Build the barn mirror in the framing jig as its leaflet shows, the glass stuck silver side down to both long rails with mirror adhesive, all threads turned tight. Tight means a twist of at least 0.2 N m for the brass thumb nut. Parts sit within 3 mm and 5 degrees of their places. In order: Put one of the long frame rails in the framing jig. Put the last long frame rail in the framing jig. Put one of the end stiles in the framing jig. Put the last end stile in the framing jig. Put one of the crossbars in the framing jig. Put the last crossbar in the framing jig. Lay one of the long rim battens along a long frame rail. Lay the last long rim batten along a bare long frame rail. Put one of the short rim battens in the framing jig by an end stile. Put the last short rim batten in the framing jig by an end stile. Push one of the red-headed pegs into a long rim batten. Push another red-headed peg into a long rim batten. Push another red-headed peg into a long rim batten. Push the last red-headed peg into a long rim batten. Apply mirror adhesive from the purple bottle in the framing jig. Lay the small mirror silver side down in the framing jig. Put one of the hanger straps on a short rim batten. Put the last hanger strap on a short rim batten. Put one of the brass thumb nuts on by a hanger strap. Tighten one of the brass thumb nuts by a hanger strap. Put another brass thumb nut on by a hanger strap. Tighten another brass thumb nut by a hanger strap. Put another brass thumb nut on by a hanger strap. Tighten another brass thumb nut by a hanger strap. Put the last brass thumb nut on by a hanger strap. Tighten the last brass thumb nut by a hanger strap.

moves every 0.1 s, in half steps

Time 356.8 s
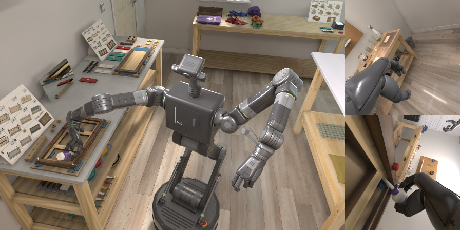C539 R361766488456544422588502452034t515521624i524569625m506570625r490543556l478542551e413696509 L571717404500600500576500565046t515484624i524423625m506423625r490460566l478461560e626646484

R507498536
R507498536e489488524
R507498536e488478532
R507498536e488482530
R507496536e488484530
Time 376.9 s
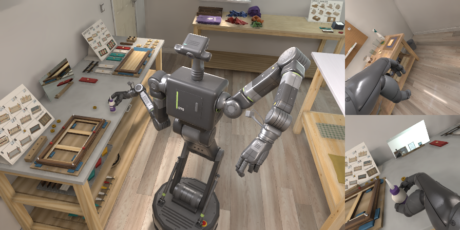C539 R398767609441548435426501567034t515521624i524569625m506570625r490543556l478542551e485770563 L572695405500600500576500565046t515484624i524423625m506423625r490460566l478461560e625623483

hold
hold
hold
Rt500509498i499495499m500496499
Rt499500500i500499500m500499500
Rt500499500i500501500m500501500
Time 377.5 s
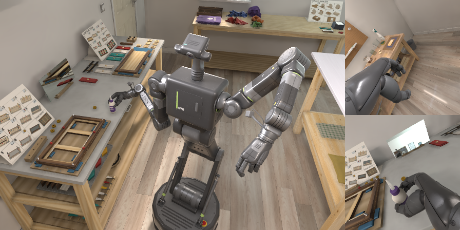C539 R398768609441548435426501567036t514519624i524570626m506571625r490543556l478542551e485770563 L572694405500600500576500565046t515484624i524423625m506423625r490460566l478461560e625623483

Rt501499500i500502500m500502500
Rt501499500i500503500m500502500
Rt501498500i500503500m500503500
Rt500493500i500509500m500508500r500498503l500499503
Ri500509500m500509500r500497504
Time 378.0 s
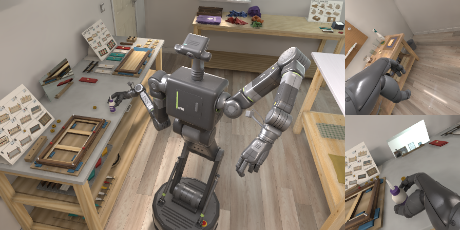C539 R398768609441548435426501567049t515514624i524578626m506578625r490542558l478541552e485770563 L572695405500600500576500565046t515484624i524423625m506423625r490460566l478461560e625623483

Rr500498506l501498506
Rr500499505l501499503
Rr500500504l500500503
Rl500500502
Rr500500502
hold
Rl501500501
hold
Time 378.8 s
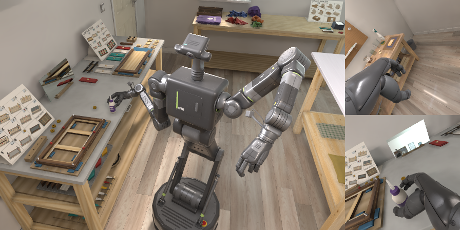C539 R398768609441548435426501567056t515511624i524582626m506582625r490540565l479540558e485770563 L572695405500600500576500565046t515484624i524423625m506423625r490460566l478461560e625623483

hold
R506494505l500499501
R513486515
R521472525
R526460530500498500500
R528446530
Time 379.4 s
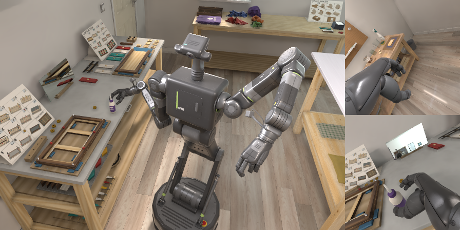C539 R401764613441548435426501567056t515511624i524582626m506582625r490540566l479539560e487769568 L572695405500600500576500565046t515484624i524423625m506423625r490460566l478461560e625623483

R526436530e503490546
R519440522
R511454514
R506474505
hold
